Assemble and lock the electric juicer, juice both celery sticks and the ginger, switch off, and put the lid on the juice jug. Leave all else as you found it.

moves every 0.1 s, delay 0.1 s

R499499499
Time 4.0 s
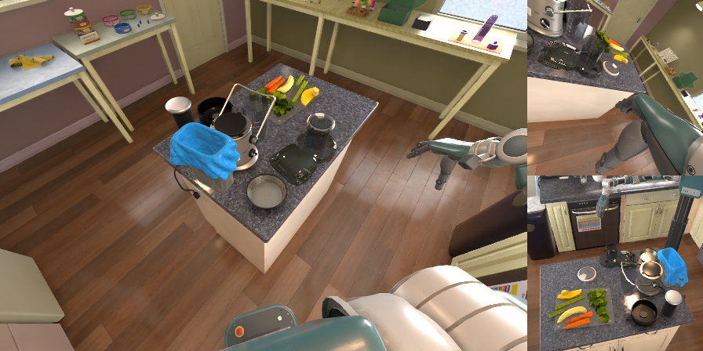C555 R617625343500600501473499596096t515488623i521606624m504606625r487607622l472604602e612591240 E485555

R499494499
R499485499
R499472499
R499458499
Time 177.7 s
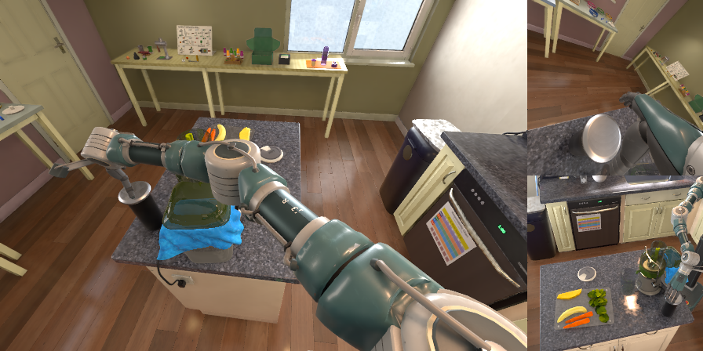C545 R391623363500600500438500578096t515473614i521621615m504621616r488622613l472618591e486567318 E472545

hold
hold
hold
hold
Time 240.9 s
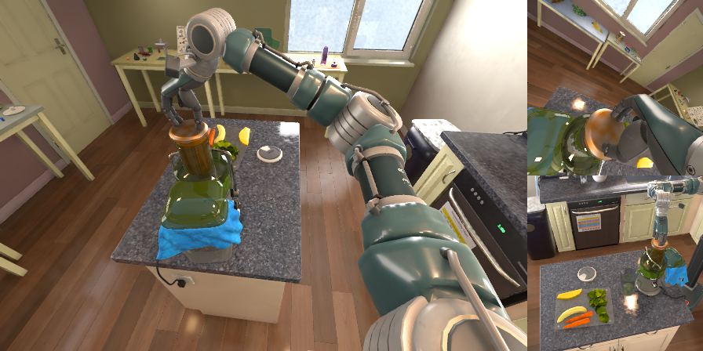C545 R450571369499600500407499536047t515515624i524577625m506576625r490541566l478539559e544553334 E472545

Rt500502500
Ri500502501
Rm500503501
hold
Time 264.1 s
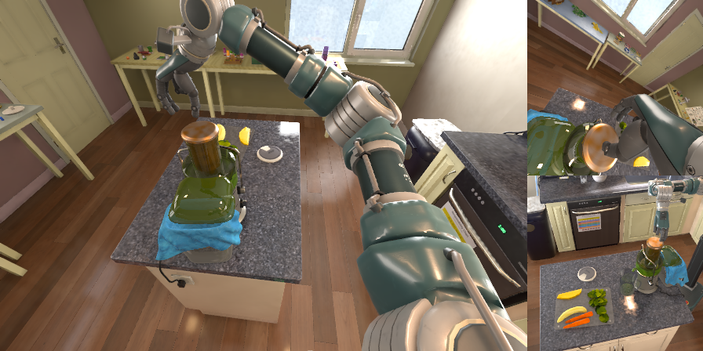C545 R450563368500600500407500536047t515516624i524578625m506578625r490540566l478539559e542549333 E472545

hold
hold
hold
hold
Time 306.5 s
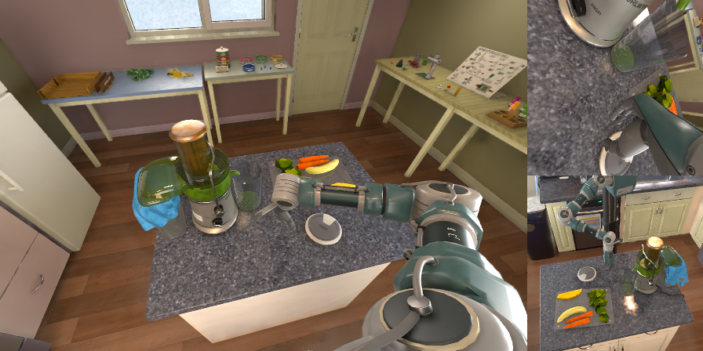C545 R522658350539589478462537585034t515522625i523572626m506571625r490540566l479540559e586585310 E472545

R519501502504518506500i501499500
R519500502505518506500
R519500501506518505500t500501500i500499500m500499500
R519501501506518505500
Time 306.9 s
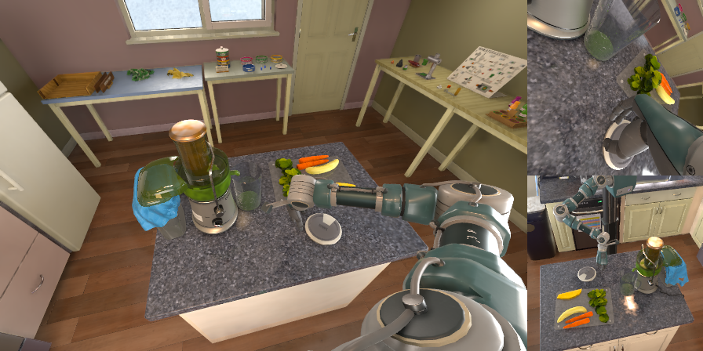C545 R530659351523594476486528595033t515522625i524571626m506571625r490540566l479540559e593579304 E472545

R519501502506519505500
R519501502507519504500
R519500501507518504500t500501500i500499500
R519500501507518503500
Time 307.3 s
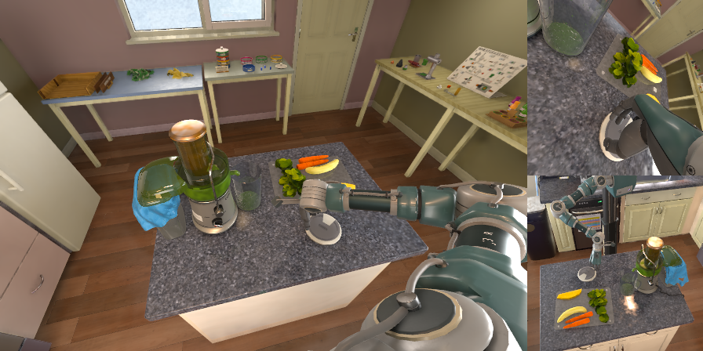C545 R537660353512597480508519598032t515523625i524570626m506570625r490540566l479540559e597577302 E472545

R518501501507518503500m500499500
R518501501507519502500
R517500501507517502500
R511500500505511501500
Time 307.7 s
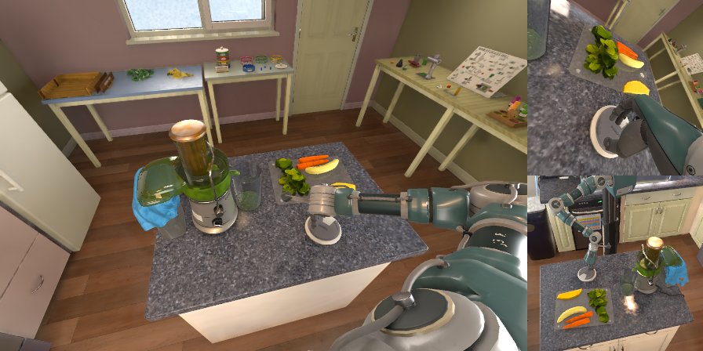C545 R545660354503599488534511594031t516524625i524569626m506569625r490540566l479540559e600574299 E472545

hold
hold
hold
hold
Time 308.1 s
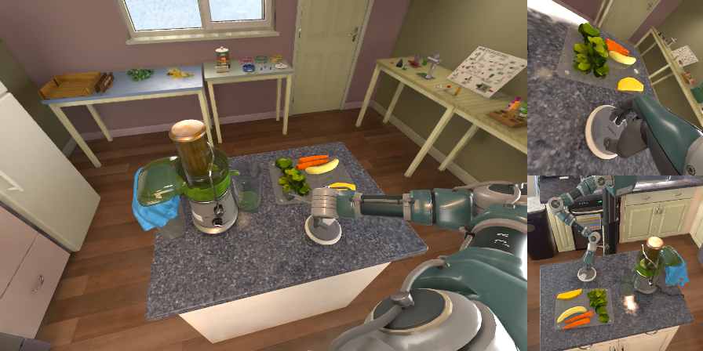C545 R546660354502600491540508591031t516524625i524569626m506569625r490540566l479540559e600573299 E472545

hold
hold
hold
hold
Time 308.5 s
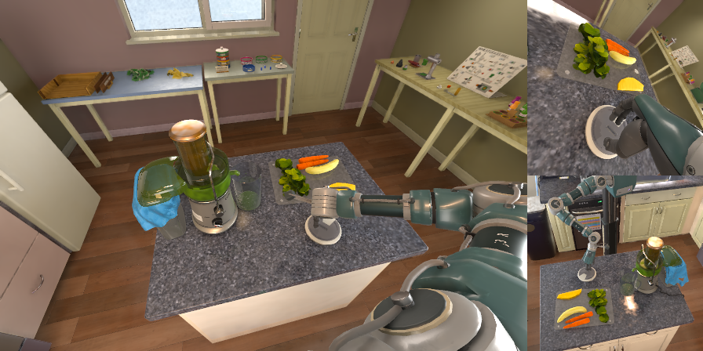C545 R546660354502600490539508592031t516524625i524569626m506569625r490540566l479540559e600573299 E472545

R507500500503508500500t499501500
R515500501506515500500
R517501500507516500500
R514501500506514500500
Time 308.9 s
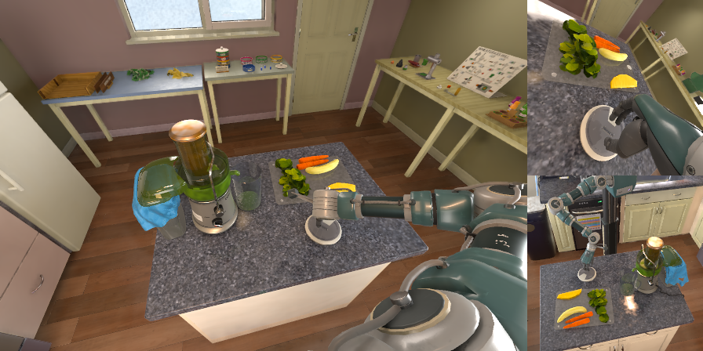C545 R551661355500600497554503584030t515524625i524569626m506569625r490540566l479540559e601573298 E472545

R508501500504509500500
hold
hold
hold
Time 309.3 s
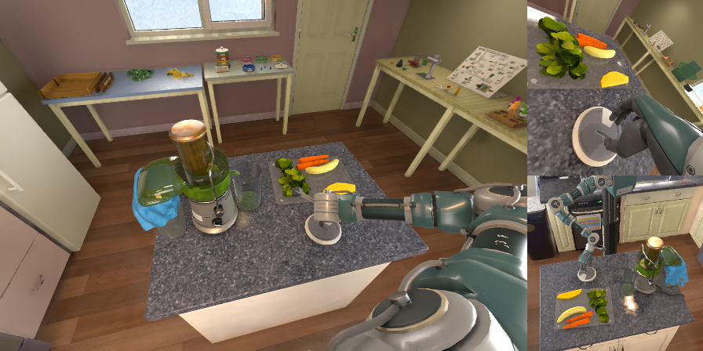C545 R553661356500600500560500580030t515525625i524569626m506569625r490540566l479540559e601573298 E472545

hold
hold
hold
hold
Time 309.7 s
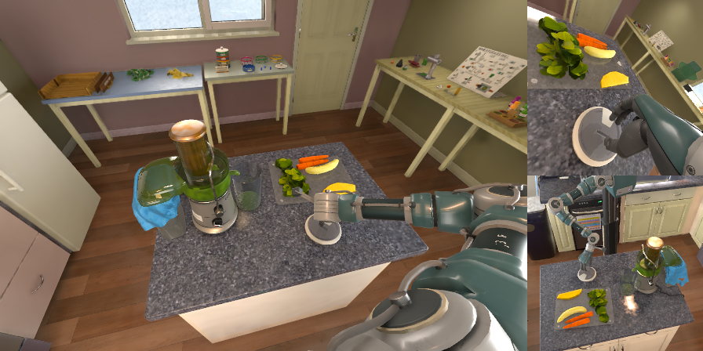C545 R553661356500600500560500580030t515525625i524569626m506569625r490540566l479540559e601573298 E472545

hold
hold
hold
hold
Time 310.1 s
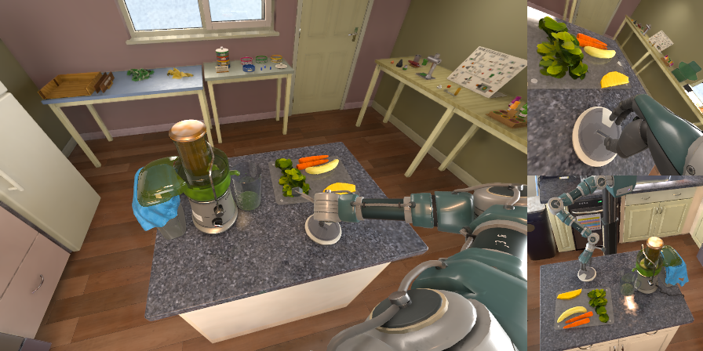C545 R553661356500600500560500580030t515525625i524569626m506569625r490540566l479540559e601573298 E472545

hold
hold
hold
hold
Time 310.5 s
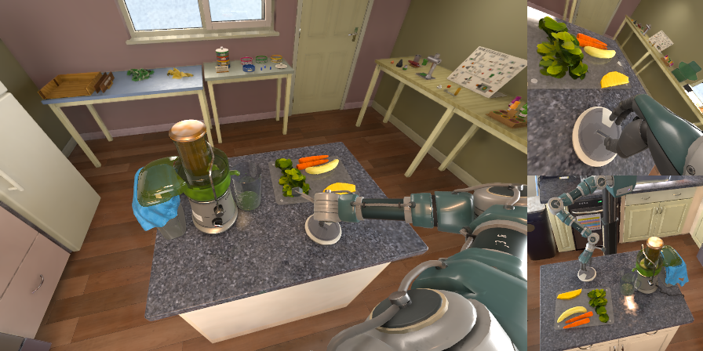C545 R553661356500600500560500580030t515525625i524569626m506569625r490540566l479540559e601573298 E472545

hold
hold
hold
hold
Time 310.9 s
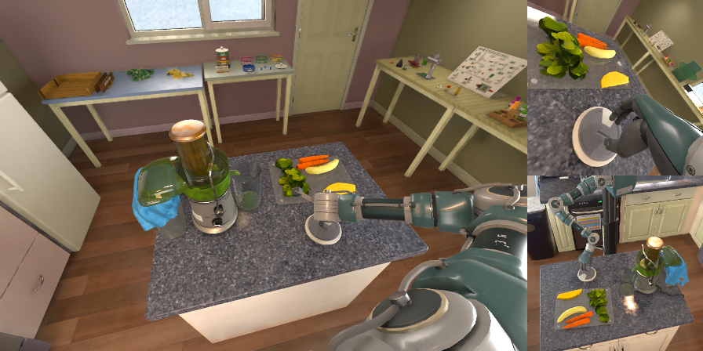C545 R553661356500600500560500580030t515525625i524569626m506569625r490540566l479540559e601573298 E472545

hold
hold
hold
hold
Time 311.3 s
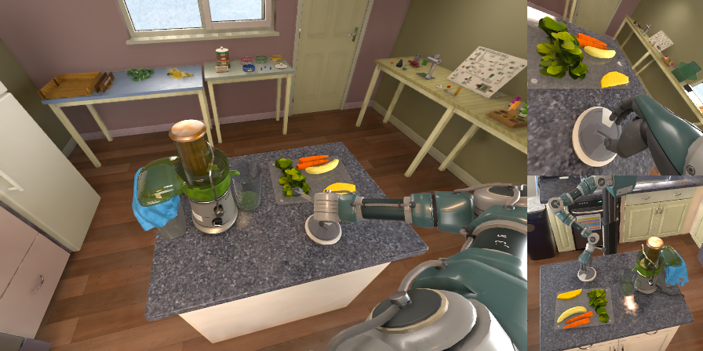C545 R553661356500600500560500580030t515525625i524569626m506569625r490540566l479540559e601573298 E472545

hold
hold
hold
hold
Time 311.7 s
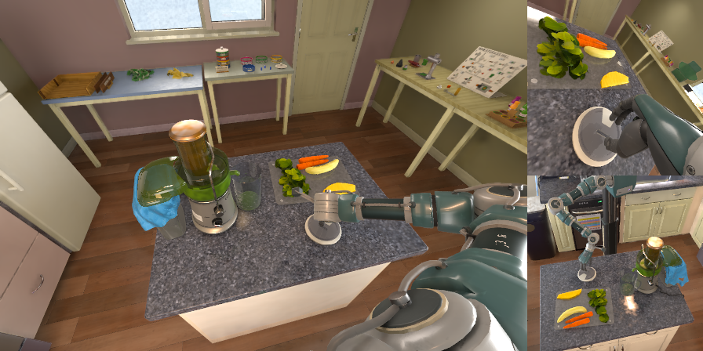C545 R553661356500600500560500580030t515525625i524569626m506569625r490540566l479540559e601573298 E472545

hold
hold
hold
hold
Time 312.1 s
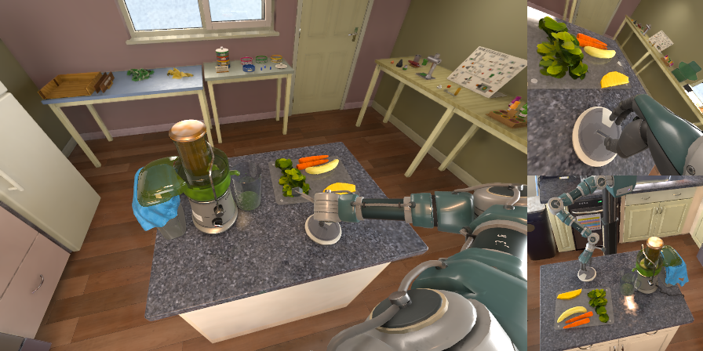C545 R553661356500600500560500580030t515525625i524569626m506569625r490540566l479540559e601573298 E472545

hold
hold
hold
hold
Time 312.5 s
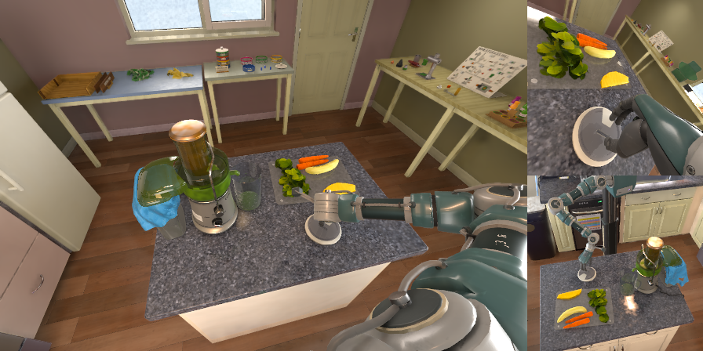C545 R553661356500600500560500580030t515525625i524569626m506569625r490540566l479540559e601573298 E472545

hold
hold
hold
hold
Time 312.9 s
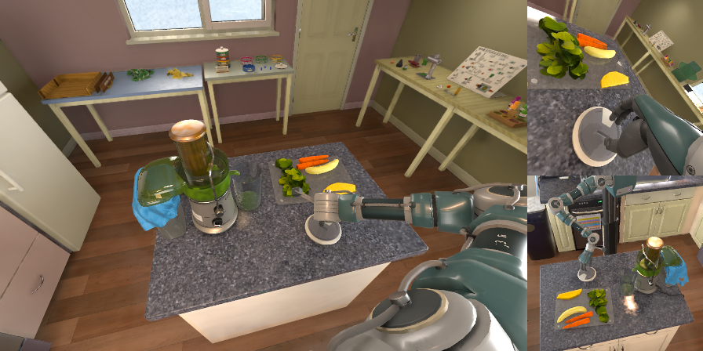C545 R553661356500600500560500580030t515525625i524569626m506569625r490540566l479540559e601573298 E472545

hold
hold
hold
hold
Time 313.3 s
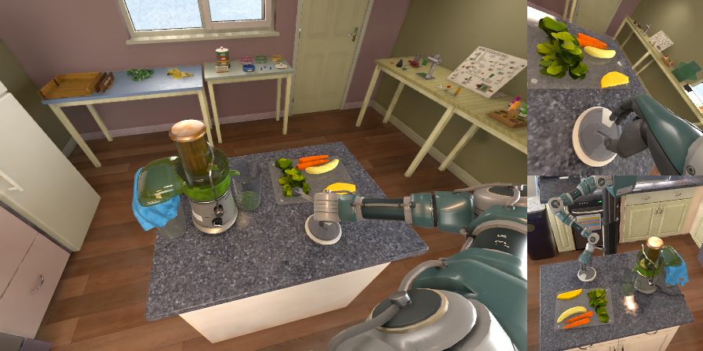C545 R553661356500600500560500580030t515525625i524569626m506569625r490540566l479540559e601573298 E472545

hold
hold
hold
hold
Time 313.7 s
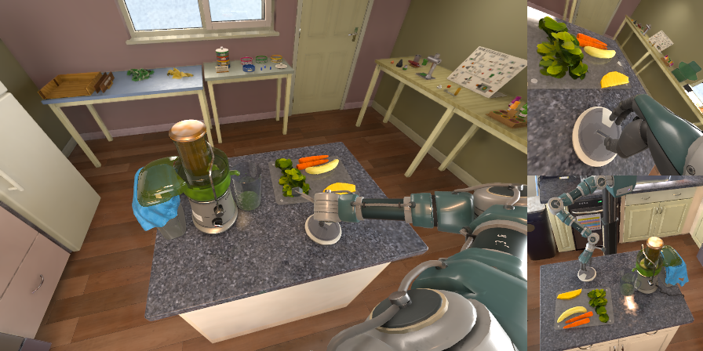C545 R553661356500600500560500580030t515525625i524569626m506569625r490540566l479540559e601573298 E472545

hold
hold
hold
hold
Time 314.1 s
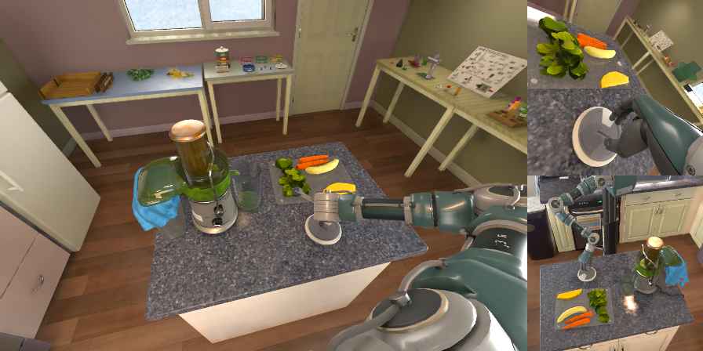C545 R553661356500600500560500580030t515525625i524569626m506569625r490540566l479540559e601573298 E472545

hold
hold
hold
hold
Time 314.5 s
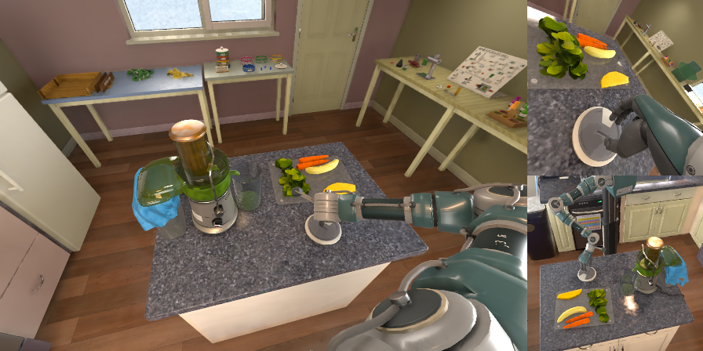C545 R553661356500600500560500580030t515525625i524569626m506569625r490540566l479540559e601573298 E472545

hold
hold
hold
hold
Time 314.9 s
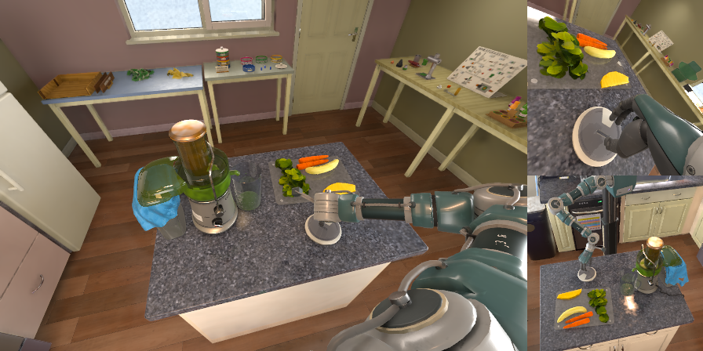C545 R553661356500600500560500580030t515525625i524569626m506569625r490540566l479540559e601573298 E472545

hold
hold
hold
R500513497500498500500
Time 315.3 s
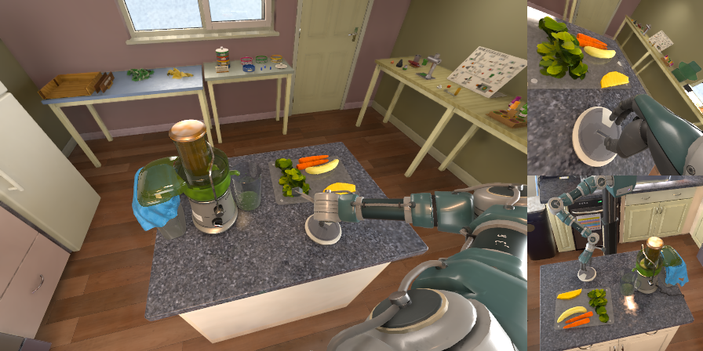C545 R553661356500600500560500580030t515525625i524569626m506569625r490540566l479540559e601573298 E472545

R500526495500496500500
R500527496
R500519498
R499509499
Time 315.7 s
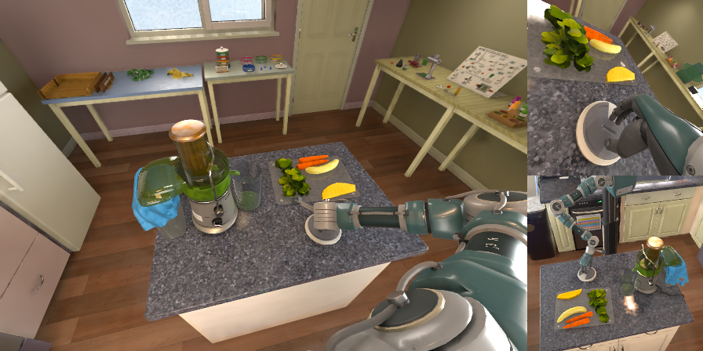C545 R553670355500600500557500582030t515525625i524569626m506569625r490540566l479540559e600577298 E472545

hold
hold
R500500498t501500500
hold
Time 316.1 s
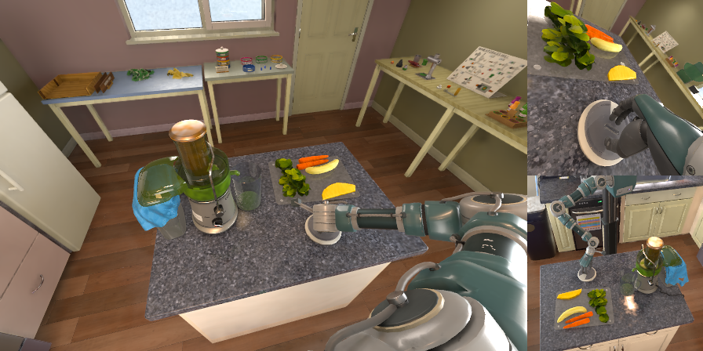C545 R554672355500600500557500582029t515525625i524569626m506569625r490540566l479540559e599579298 E472545

Rt501499499
hold
Rt500501500i500498500m500499500
Rt500504500i500494500m500495500
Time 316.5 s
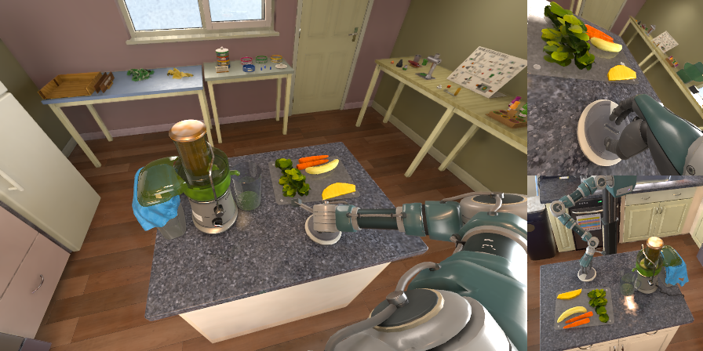C545 R554672355500600500557500582030t515524624i524569626m506569625r490540566l479540559e599579298 E472545

hold
Rt500504500i500494500m500495500
Rt500503500i500494500m500495500
Rt500503500i500494500m500495500
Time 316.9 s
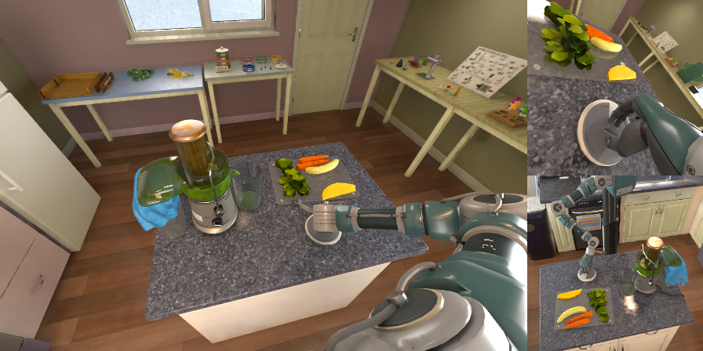C545 R554672355500600500557500582019t515529624i524562626m506563625r490540566l479540559e599579298 E472545

Rt500503500i500494500m500495500
Rt500499500i500494499m500495500
Ri500493499m500495500
Rm500495500
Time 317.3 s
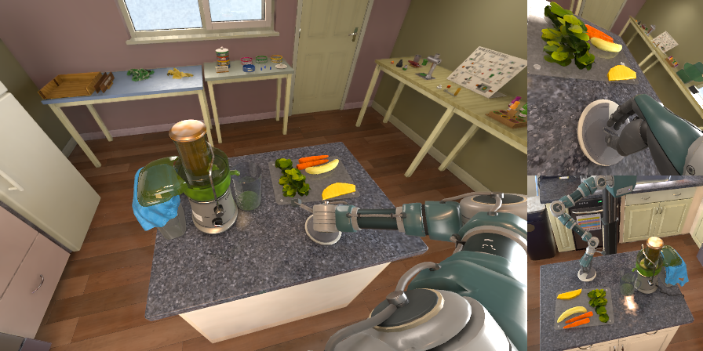C545 R554672355500600500557500582011t516530624i524555625m506557625r490540566l479540559e599579298 E472545

Ri500497500m500495500
Rt500502500i499500500m500499500
Rt500510498i499497499m500497498r500500498l500500499
Rt501517496i498493498m499495497r500500497l500500497
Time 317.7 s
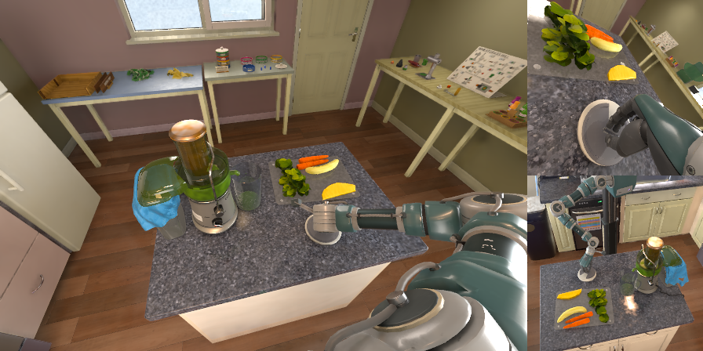C545 R554672355500600500557500582007t515530624i523551625m506552625r490540566l479540559e599579298 E472545

Rt501517495i498492497m499493496r500500497
Ri498491496m499492496r500500497l501500498
Rt502516495i498490496r500500497l501501498
Rr500500497l501501498
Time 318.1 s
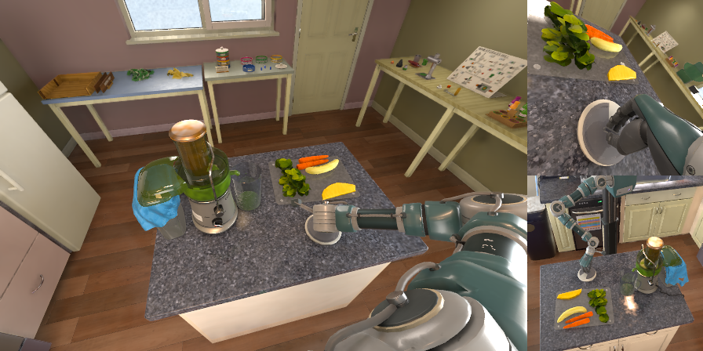C545 R554672355500600500557500582003t515533624i524550625m505552624r490540562l479540556e599579298 E472545

Rr500500497l500500498
Rr500500497l500500498
hold
Rm500493497r500501498l500501498
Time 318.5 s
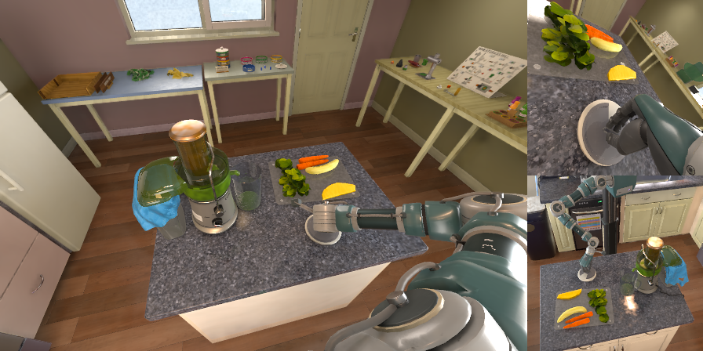C545 R554672355500600500557500582003t515533624i524550625m505551624r490540559l479540553e599579298 E472545

hold
hold
Rr499501499l500501499
hold
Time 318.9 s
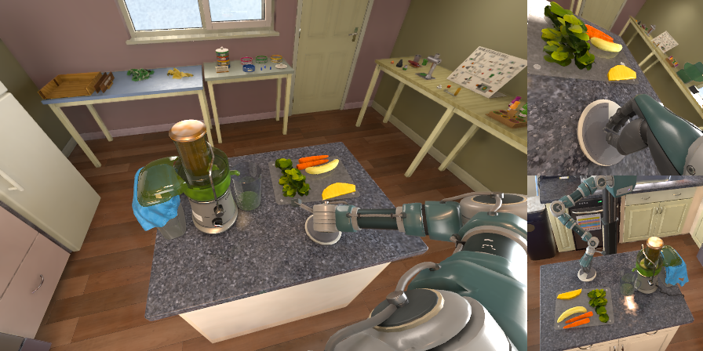C545 R554672355500600500557500582003t515533624i524550625m506551625r490541557l479541552e599579298 E472545

hold
Rt502517494r500501499
hold
hold
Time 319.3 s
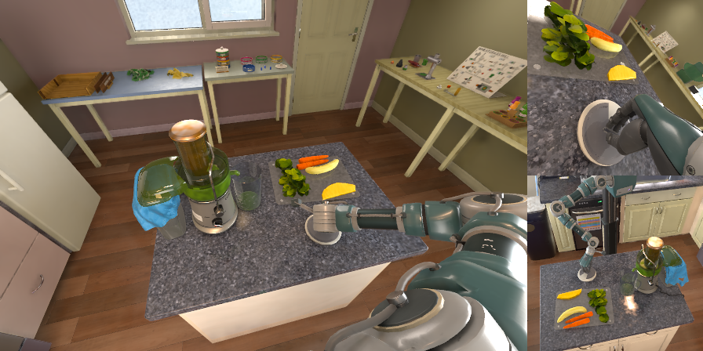C545 R554672355500600500557500582003t515533624i524550625m506551625r490542556l478542551e599579298 E472545

hold
hold
hold
hold
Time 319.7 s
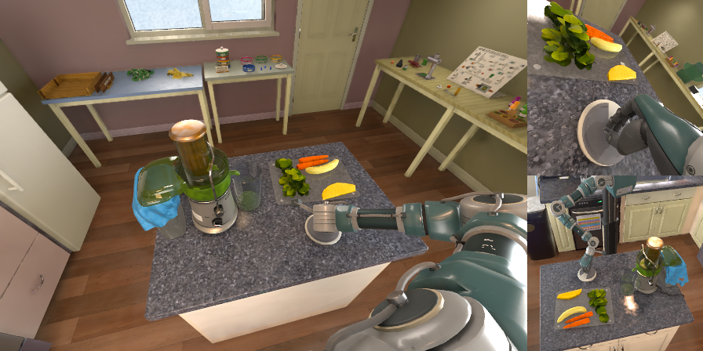C545 R554672355500600500557500582003t515533624i524550625m506551625r490542556l478542551e599579298 E472545

hold
hold
hold
hold
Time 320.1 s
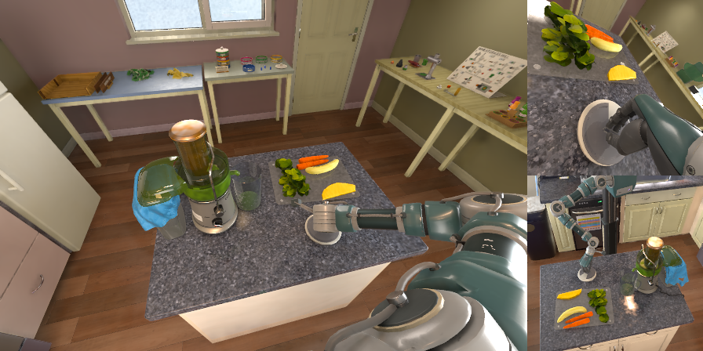C545 R554672355500600500557500582003t515533624i524550625m506551625r490542556l478542551e599579298 E472545

hold
hold
hold
hold
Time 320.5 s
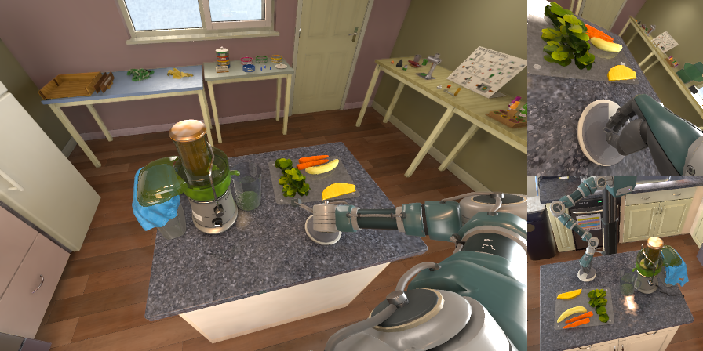C545 R554672355500600500557500582003t515533624i524550625m506551625r490542556l478542551e599579298 E472545

hold
Rt503517495i497490496r500501500
hold
hold
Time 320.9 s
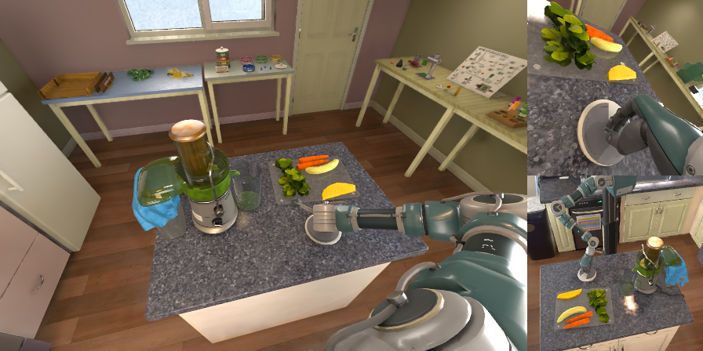C545 R554672355500600500557500582003t515533624i524550625m506551625r490543556l478542551e599579298 E472545

hold
hold
hold
hold
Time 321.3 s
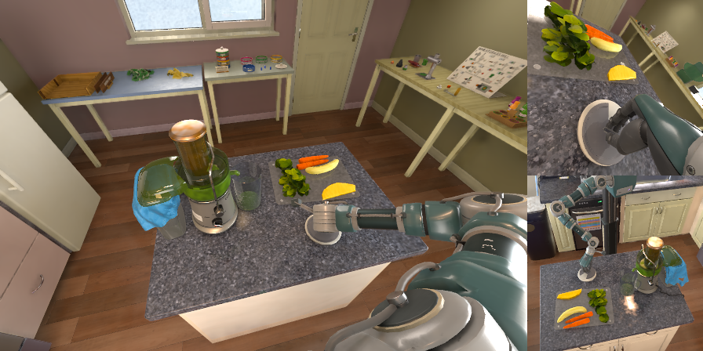C545 R554672355500600500557500582003t515532624i524550625m506551625r490543556l478542551e599579298 E472545

hold
hold
hold
hold
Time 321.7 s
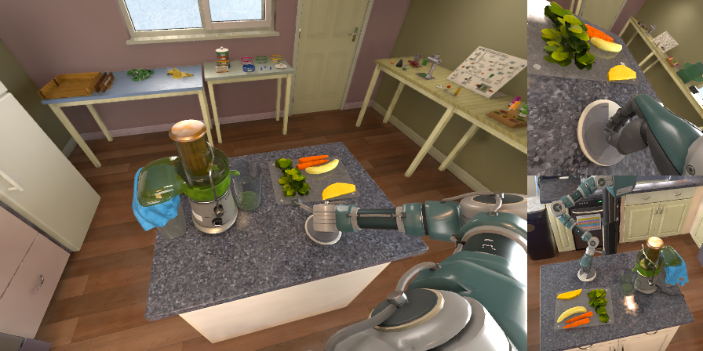C545 R554672355500600500557500582003t515532624i524550625m506551625r490543556l478542551e599579298 E472545

hold
hold
hold
hold
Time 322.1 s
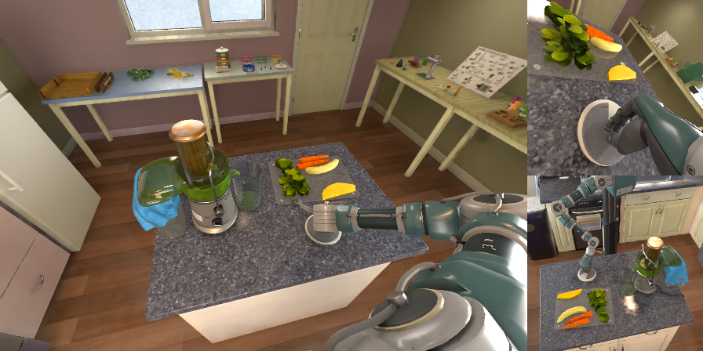C545 R554672355500600500557500582003t515532624i524550625m506551625r490543556l478542551e599579298 E472545

R499492499
R500482499
R500468500
R500460502500498500500i497489495m500494497
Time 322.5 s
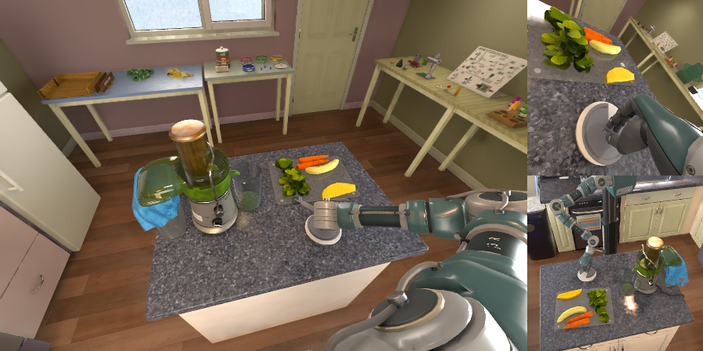C545 R554667355500600500557500582003t515533624i524550625m506551625r490543556l478542551e600577298 E472545

R498456509500492500500
R497457517500485500500
R496464522500482500500
R495472523500481500500
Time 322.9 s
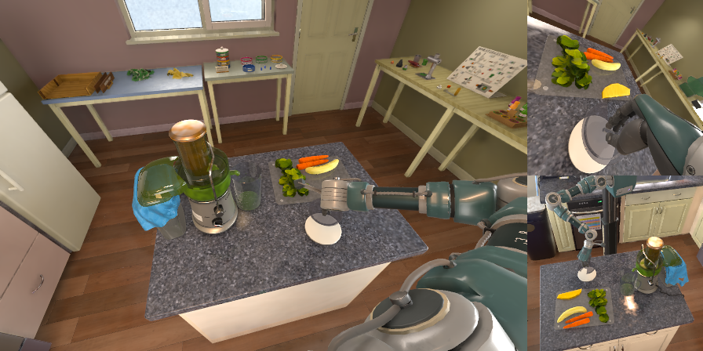C545 R553648362500600500542500591003t515532624i524549625m506551625r490543556l478542551e604564296 E472545

R494478523500480500500
R493483522500480500500
R492486521501480500500
R492489520501480500500
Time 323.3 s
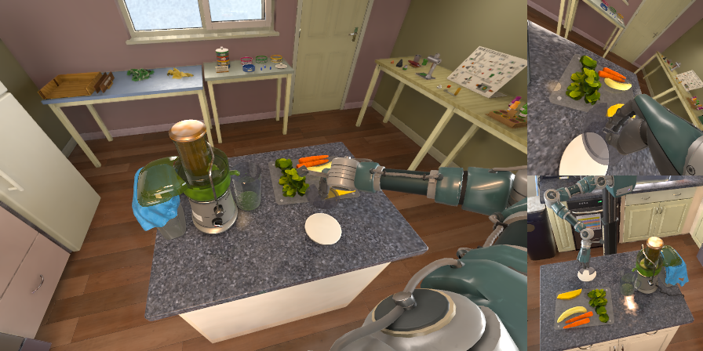C545 R550640372500600500514500599003t515532624i524549625m506551625r490543556l478542551e604561295 E472545

R492490519500480500500
R491491518500480501500
R490491516500480501500
R489491515500480500500
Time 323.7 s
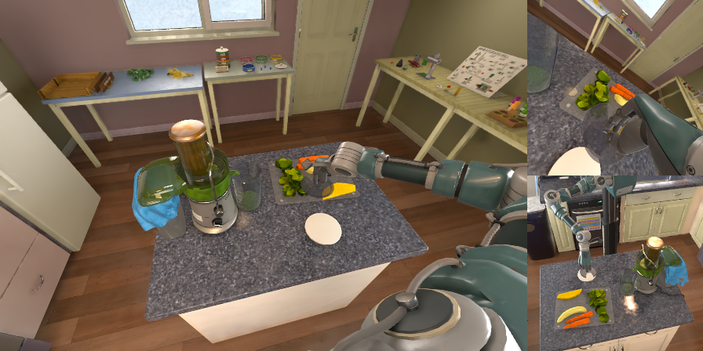C545 R547637379500600500488500599003t515532624i524549625m506551625r490543556l478542551e604562296 E472545

R489490515500480500500
R488490514501480500500
R487490512501480500500
R486490511500480500500e490509511
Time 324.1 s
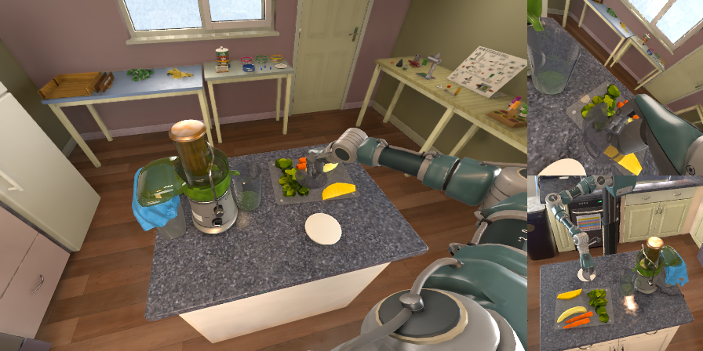C545 R542633386500600500460500592003t515532624i524549625m506551625r490543556l478542551e601566299 E472545

R486490511500480500500e488509513
R485491511501480500500t504518494i496489495
R484491509501480500500
R484490508500480500500
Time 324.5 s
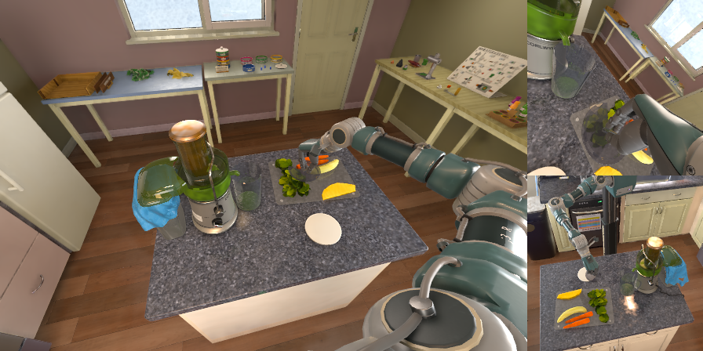C545 R536630391500600500436500577003t515532624i524549625m506551625r490543556l478542551e597570304 E472545

R484489507500480500500
R483490506501480500500
R482490506501480500500
R482490505500480499500
